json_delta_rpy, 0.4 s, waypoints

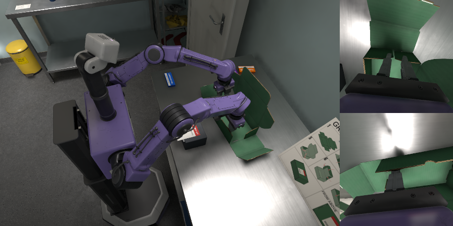R 590 -116 963, 6 0 -100, -5 100 0, 0. L 636 80 976, 12 0 -99, 99 5 12, 29. Base. Camera 135 -602 1891, 17 58 -80, 95 -31 -2

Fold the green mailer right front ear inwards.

{"right": {"position": {"x": 14.6, "y": -7.1, "z": -3.2}, "rotation": {"roll": 0.1, "pitch": 0.6, "yaw": 0.1}}, "left": {"position": {"x": 2.3, "y": -0.2, "z": -19.6}, "rotation": {"roll": 0.2, "pitch": 0.7, "yaw": 0.3}, "grip": 0.32}}
